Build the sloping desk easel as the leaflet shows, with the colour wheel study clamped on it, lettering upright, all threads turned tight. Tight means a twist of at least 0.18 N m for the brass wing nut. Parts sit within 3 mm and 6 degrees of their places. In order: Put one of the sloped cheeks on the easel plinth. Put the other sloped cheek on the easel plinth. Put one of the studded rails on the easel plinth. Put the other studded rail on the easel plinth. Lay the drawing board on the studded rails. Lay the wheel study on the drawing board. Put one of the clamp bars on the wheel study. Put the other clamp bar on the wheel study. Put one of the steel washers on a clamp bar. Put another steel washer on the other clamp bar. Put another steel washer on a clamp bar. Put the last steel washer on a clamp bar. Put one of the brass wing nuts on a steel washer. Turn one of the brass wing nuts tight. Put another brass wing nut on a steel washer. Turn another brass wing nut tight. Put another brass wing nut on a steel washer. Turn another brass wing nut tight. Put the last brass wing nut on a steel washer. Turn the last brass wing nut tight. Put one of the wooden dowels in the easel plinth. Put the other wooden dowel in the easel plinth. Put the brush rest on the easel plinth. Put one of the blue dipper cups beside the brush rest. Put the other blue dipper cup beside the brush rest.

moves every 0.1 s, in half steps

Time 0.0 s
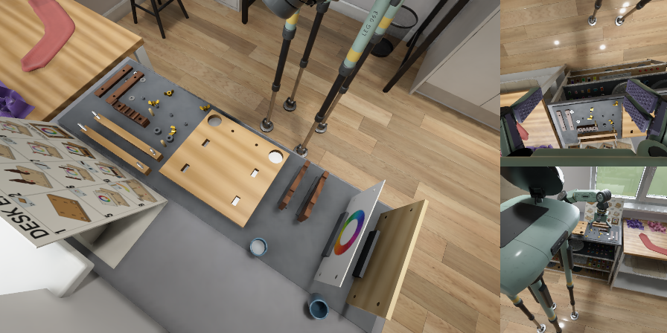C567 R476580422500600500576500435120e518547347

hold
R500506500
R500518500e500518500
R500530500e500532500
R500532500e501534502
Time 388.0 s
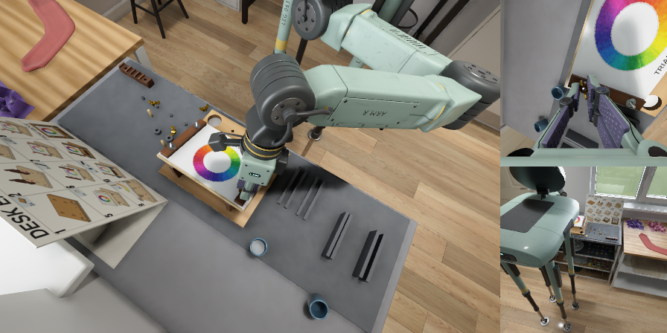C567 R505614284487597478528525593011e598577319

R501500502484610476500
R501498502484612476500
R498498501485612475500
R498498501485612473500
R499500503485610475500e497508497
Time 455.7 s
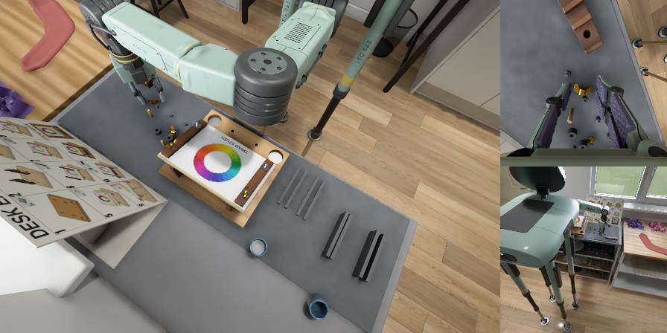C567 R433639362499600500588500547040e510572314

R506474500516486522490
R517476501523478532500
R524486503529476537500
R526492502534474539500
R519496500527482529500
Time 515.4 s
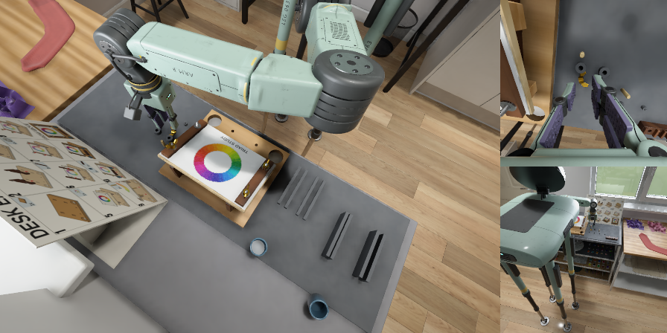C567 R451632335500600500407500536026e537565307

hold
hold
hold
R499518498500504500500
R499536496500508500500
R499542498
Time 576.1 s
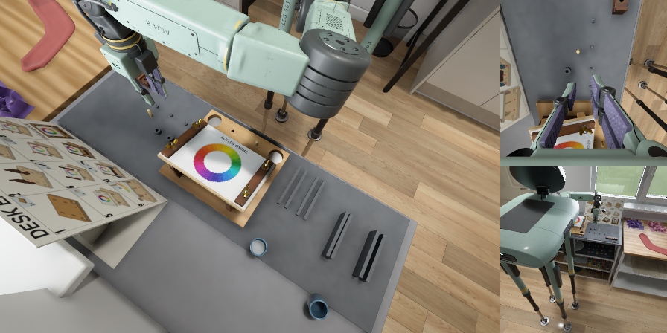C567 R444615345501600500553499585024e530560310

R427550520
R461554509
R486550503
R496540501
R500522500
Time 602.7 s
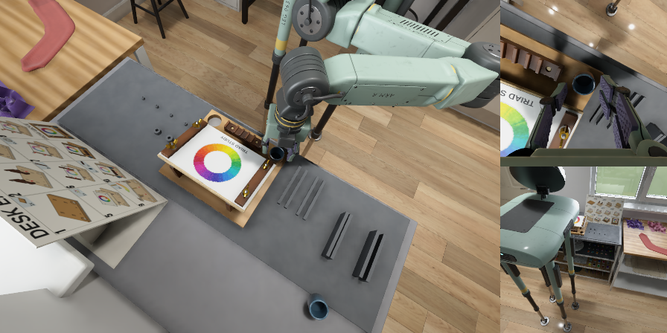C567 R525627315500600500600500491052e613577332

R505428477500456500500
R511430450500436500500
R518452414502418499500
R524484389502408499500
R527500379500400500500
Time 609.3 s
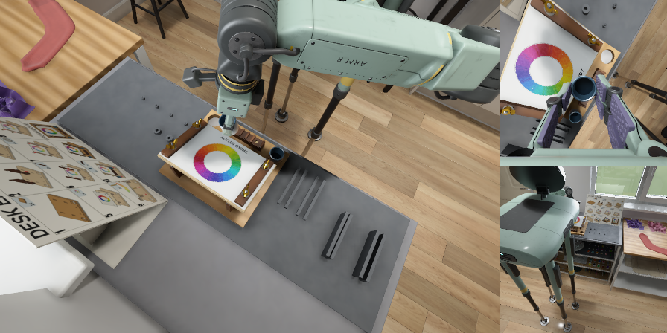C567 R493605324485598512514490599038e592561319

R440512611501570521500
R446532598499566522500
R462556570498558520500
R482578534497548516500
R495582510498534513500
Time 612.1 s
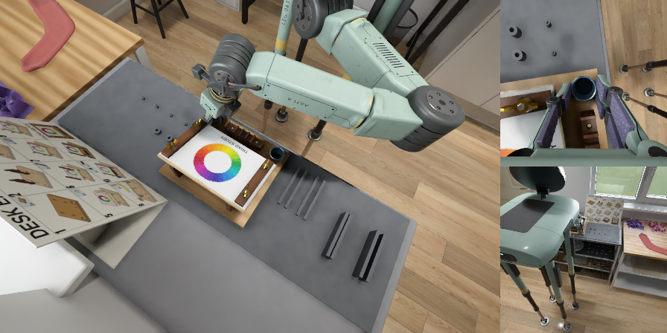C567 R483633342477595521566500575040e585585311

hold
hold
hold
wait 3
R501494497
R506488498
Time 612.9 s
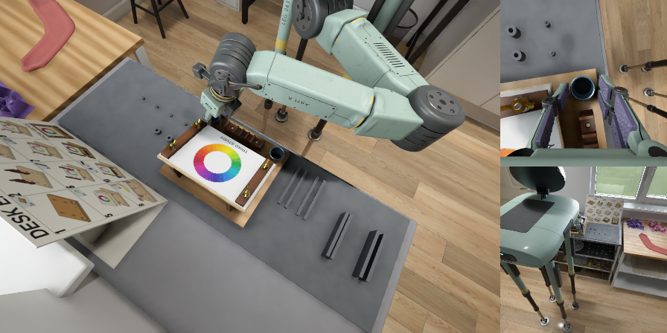C567 R483632342477595521566500575048e585585311

R508482497
R511476501
R513468502
R516456505
R516438509
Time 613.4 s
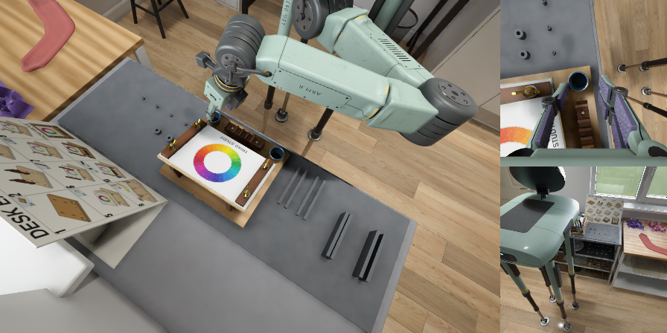C567 R486623343476595520566500576048e588582312

R516424509497500499500
R544438492496500495500
R579462472495500491500
R603486455492500490500
R612500450492500490500
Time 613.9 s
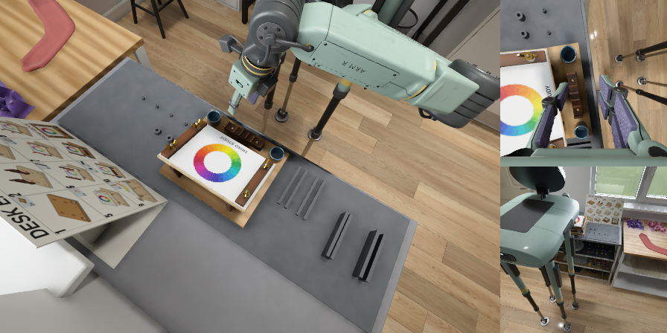C567 R504612337481597515565501576048e599577320

R613506448492500488500
R615508447492500488500e585500579
R613508448490500489500e582470595
R615508447489500487500e576456603
R616506444489500487500e564452605
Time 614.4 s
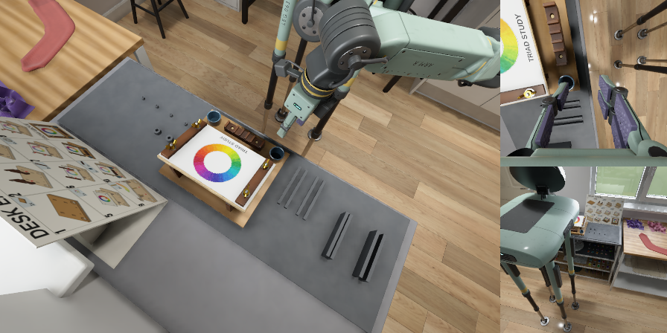C567 R534614323491599507565501576048e622576342

R613506448492500488500e549472591
R608506449492500488500e539472584
R599506455492500490500e527472573
R580504463492500490500e518482553
R556504473e513498532
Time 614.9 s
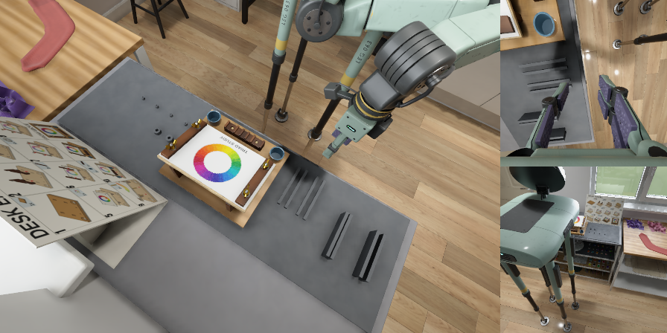C567 R558615312499600501566500576048e631570362

R525504487497500497500
R509502495
hold
hold
hold
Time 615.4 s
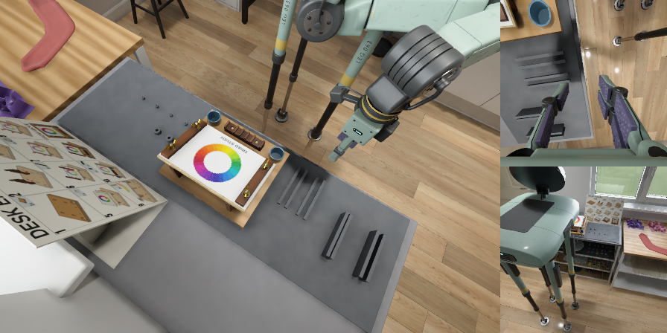C567 R560615311500600500565500576048e632570364

hold
hold
hold
hold
hold
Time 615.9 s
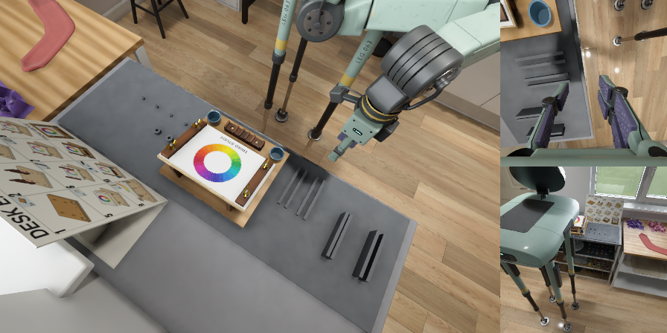C567 R560615311500600500565500576048e632570364

done
